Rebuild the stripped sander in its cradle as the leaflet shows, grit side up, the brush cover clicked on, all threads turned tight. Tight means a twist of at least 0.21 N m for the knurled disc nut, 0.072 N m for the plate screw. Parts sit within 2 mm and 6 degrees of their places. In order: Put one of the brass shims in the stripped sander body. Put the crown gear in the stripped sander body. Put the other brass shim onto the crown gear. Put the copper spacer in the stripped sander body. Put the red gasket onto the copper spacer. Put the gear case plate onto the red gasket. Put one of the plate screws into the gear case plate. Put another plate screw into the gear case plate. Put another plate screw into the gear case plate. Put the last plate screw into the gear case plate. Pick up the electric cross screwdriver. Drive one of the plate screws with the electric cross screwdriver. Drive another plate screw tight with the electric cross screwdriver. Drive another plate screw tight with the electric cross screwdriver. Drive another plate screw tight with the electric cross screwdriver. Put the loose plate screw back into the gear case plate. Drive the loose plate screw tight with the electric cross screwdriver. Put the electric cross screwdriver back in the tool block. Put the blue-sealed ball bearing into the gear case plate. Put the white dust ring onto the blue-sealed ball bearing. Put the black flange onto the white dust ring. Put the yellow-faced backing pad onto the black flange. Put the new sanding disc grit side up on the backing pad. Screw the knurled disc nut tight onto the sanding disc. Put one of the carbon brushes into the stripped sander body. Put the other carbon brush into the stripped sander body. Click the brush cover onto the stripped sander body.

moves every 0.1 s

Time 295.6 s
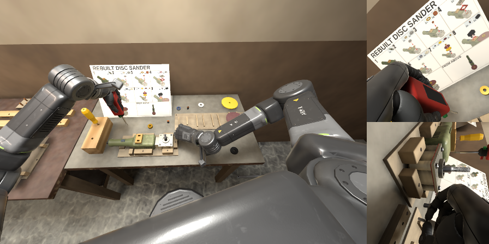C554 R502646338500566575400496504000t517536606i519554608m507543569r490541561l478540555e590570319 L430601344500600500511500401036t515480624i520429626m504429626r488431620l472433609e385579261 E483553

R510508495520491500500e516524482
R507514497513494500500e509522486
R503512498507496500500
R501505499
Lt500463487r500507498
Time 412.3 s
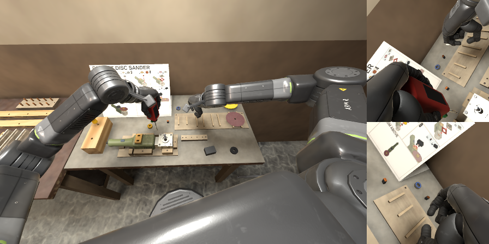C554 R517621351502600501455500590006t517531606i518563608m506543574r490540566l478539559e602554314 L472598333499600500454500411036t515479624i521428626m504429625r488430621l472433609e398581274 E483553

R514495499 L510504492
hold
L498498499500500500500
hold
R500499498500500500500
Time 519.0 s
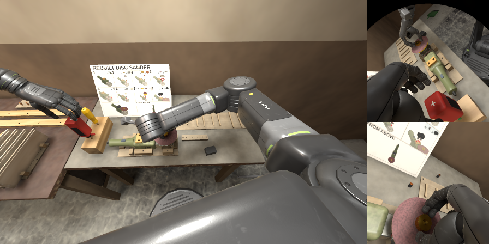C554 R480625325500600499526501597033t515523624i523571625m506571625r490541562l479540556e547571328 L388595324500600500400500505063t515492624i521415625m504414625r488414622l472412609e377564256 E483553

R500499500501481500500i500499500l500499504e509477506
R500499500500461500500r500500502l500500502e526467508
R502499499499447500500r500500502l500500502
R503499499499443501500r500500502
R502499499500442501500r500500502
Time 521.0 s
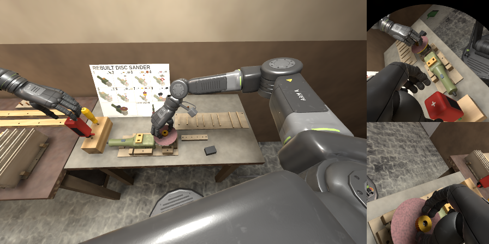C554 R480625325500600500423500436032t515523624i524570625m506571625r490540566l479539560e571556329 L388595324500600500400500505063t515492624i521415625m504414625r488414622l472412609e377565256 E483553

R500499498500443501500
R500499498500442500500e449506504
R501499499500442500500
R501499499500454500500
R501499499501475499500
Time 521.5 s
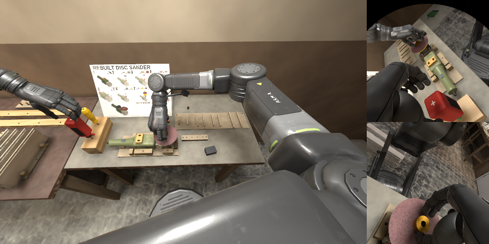C554 R480625324499600499497499400033t515522624i524570625m506571625r490540566l479539560e551561330 L388595323500600500400500505063t515492624i521415625m504414625r488414622l472412609e378564256 E483553

R501499500501492499500
R502499500t500501500
hold
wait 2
R501499500
hold
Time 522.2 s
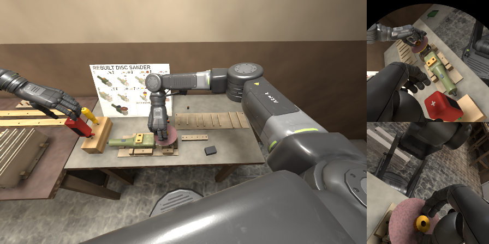C554 R480625324500600499500499400033t515523624i524570625m506571625r490540566l479539560e548561330 L388595324500600500400500505063t515492624i521415625m504414625r488414622l472412609e377564256 E483553

hold
R502499500
R502500501t500505500i500495500m500495500
R503500501
Rt500505500i500495500m500495500
R503499499500503500500t500499500i500495500m500495500e502495501
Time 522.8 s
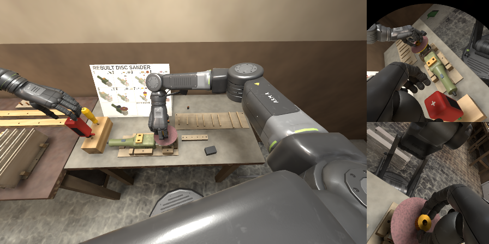C554 R480625325500600499500499400024t514526625i524566625m506566625r490540566l479539560e548561330 L388595324500600500400500505063t515492624i521415625m504414625r488414622l472412609e377564256 E483553

R502499499501521500500i500499500m500495500
R502499500501541500500i500501500m500495500
R502499500500555500500t502507499i500498499m500499499e550500498
R502499500500558501500t502516496i499493498m500495497r500500498l500500498
R501499501500558501500t502522494i499490497m500491495r500500497l501500497e548490494
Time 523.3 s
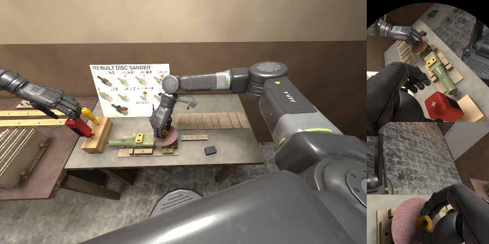C554 R481626325501600500435501424021t515528624i524564625m506565626r490540565l478539558e564560330 L388595324500600500400500505063t515492624i521415625m504414625r488414622l472412609e377564256 E483553

R500499500500556501500i498490497m499488495r500500497
R500499500500548501500r500500497l501501497e527475496
R501499500500539501500r500500497
R501499501500533501500r500500497l500500498e507471499
R501499500500531500500t502516495i499492498m500490496r500500497l500500498e500471500
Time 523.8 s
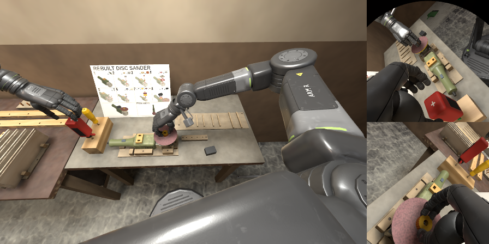C554 R480626325500600500401500483020t515528624i523563625m506565625r490540560l479540554e576550328 L388596324500600500400500505063t515492624i521415625m504414625r488414622l472412609e377565256 E483553

R501499500500530500500t502518494i499491497m500489495l500500498
R501499499500529500500t501518494i499490497r500501497l500501498
R501499499500529500500t500516496i499491498m500490496l500501498
R501499500500531500500t500512497i499494499m500492497e505522499
R502499500501540500500r499501499l500501499
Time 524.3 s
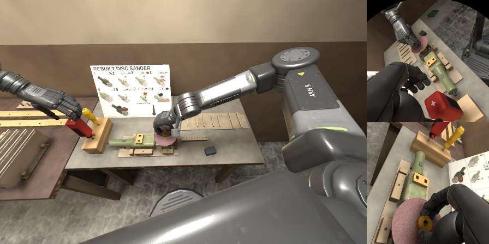C554 R480627325501600499403501525021t514528624i524563625m506565625r490541557l478541552e577549328 L388596324500600500400500505063t515492624i521415625m504414625r488414622l472412609e377565256 E483553

R502499501501549500500i499494498e491530502
R502499501501556500500t501515496i499493497m499490496r500502499
R502499501500558500500t501516495i499491497e462526505
R502499500500558500500t501519494i498491497m499488495
R502499500501558500500e448523502
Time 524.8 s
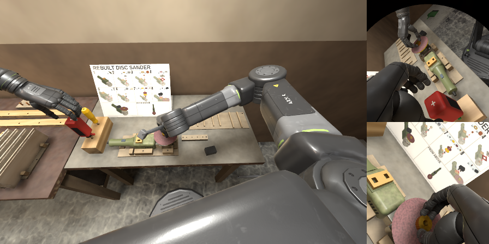C554 R480626325499600499465501594020t515528624i524563625m506565625r490543556l478542551e566562329 L388595324500600500400500505063t515492624i521415625m504414625r488414622l472412609e378564256 E483553

R502499500501558499500e445521499
R502499500500555499500t500512497i499494499m500492497e446504499
R503498499500537499500
R503498499501517499500t500514496e481493500
Rt501513497i499494498
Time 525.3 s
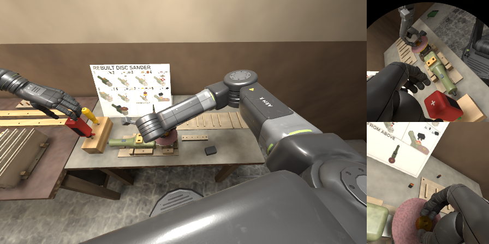C554 R481626325500600500526500597021t514527624i524563625m506565625r490543556l478542551e547566329 L389596324500600500400500505063t515492624i521415625m504414625r488414622l472412609e378564256 E483553

Rt501515496i499493498m500491496
R503499500500500500500t501517495i499492497m500490496
Rt500509498i499496499m500495498
Rt499500500i499500500m499500500
Rt500499500i500501500m500501500
R502499499t500499500i500502500m500502500
R502499499t500499500i500503500m500503500
Rt499498500i500503500m500503500
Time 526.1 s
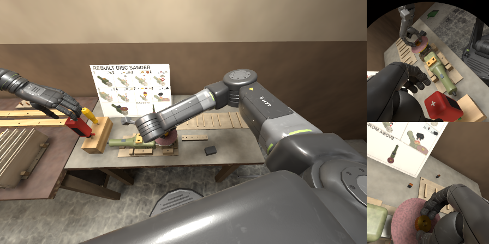C554 R481626325500600500526500597026t515525625i524565625m506567626r490543556l478542551e547565329 L388596324500600500400500505063t515492624i521415625m504414625r488414622l472412609e378565256 E483553

Rt499496500i500504500m500503500
Ri500502500
Rt500499500i500503500m500502500r500499502l500500502
Rt501501500r500498506l501498505
R501499499500489500500r500499504l500499503e506488503
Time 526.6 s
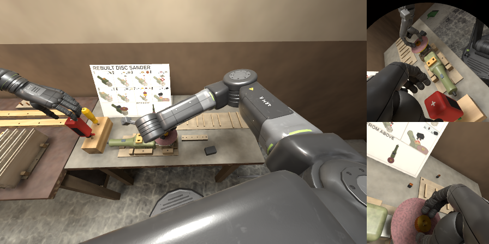C554 R481626325500600500526500597033t514522625i524569625m506570626r490542557l478542552e547565329 L388596324500600500400500505063t515492624i521415625m504414625r488414622l472412609e377565256 E483553

R501499500500469500500r500499502l500498505
R501499500500451500500t500501500r500498504l500499504e538474505
R501499499500443500500l501499503
R501498498500442501500l501500502e550475499
R501498498499442501500r500500502
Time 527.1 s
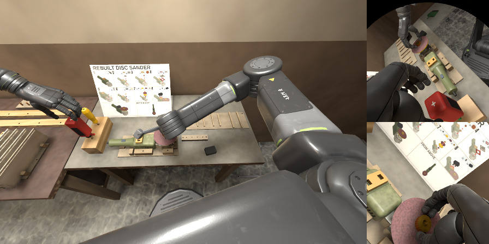C554 R480626325501600500457500590032t515523625i524570625m506571626r491539564l479539559e562555330 L388595324500600500400500505063t515492624i521415625m504414625r488414622l472412609e377565256 E483553

R501498499499441501500l500500501e542472494
R501499499500441501500r500501501
R500498499500450501500
R500498500500465502500e499470498
R500498500500478501500
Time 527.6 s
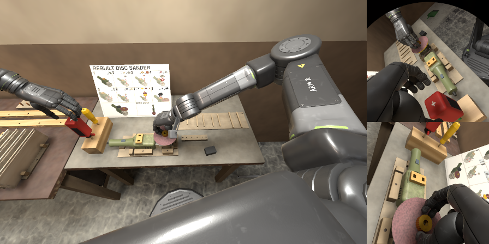C554 R480626325501600500404501528032t515523625i524570625m506571626r491540566l479539560e573541328 L388596324500600500400500505063t515492624i521415625m504414625r488414622l472412609e377565256 E483553

R501499500500483501500
R501499499500484500500
R501499499499485500500e479471498
R501499499500485500500e480475498
R500499501500484500500e493494500
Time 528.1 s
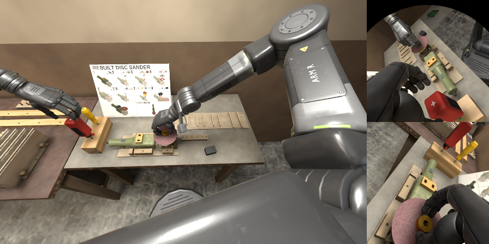C554 R480625325500600500400500502032t515523625i524570625m506571626r491540566l479539560e566529328 L388595324500600500400500505063t515492624i521415625m504414625r488414622l472412609e377564256 E483553

R500499500500481500500
R501499498500478500500e524546504
R502499498500476501500
R502499499500476501500e513546501
R501499499500471500500e505546500
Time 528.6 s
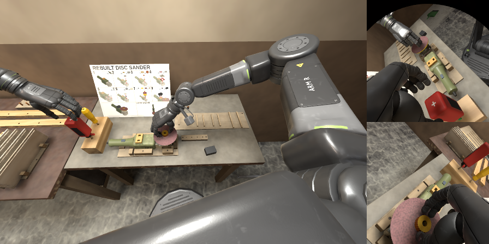C554 R480625325500600500405500468032t515523625i524570625m506571626r491540566l479539560e572545329 L388595324500600500400500505063t515492624i521415625m504414625r488414622l472412609e377564256 E483553

R501499499500460500500
R501499499500450500500
R500499499500444501500e459517505
R500499499500442500500
R500499499500441500500e444502503
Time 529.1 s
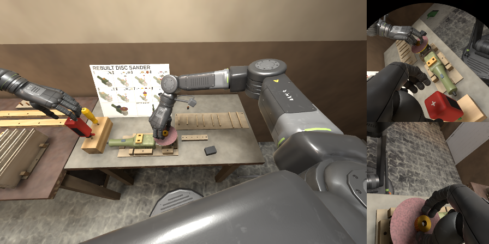C554 R480626325499600500447500415032t515523625i524570625m506571626r491540566l479539560e560558330 L388596324500600500400500505063t515492624i521415625m504414625r488414622l472412609e377564256 E483553

R501499498500449500500
R501499499500469500500
R502499500501487499500
R502499500
hold
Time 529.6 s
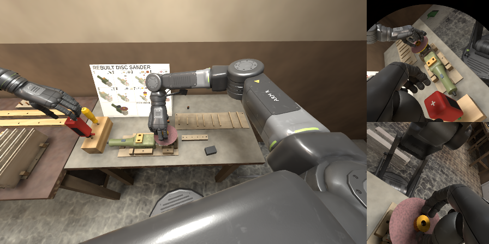C554 R480625324500600499501499400032t515523625i524570625m506571626r491540566l479539560e548558330 L389595324500600500400500505063t515492624i521415625m504414625r488414622l472412609e378564256 E483553

Rt500502500i500498500m500498500
R501500500t500506500i500495500m500494500
R502500500i500495500
R503499500t500500499i500495500m500494500
R503499499500502500500i500495500m500494500
